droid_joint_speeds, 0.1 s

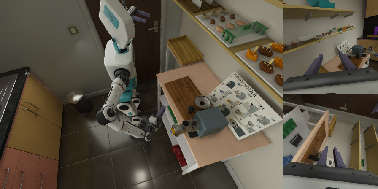R joints 38 112 -88 105 23 67 123, 330 -388 172, 58 80 -15, -1 19 98, 23. L joints 48 71 48 138 -67 94 33, 281 270 523, 87 -47 -17, -49 -87 -6, 69. Torso joints 398. Base. Camera 224 -867 1075, -5 57 -82, 99 -6 -10

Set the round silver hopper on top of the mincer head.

[-0.06, -0.02, 0.50, 0.09, -0.57, -0.14, 0.20, 0.82, 0.00, 0.00, 0.00, 0.00, 0.00, 0.00, 0.00, 0.46, 0.000, 0.000, 0.000, 0.00]
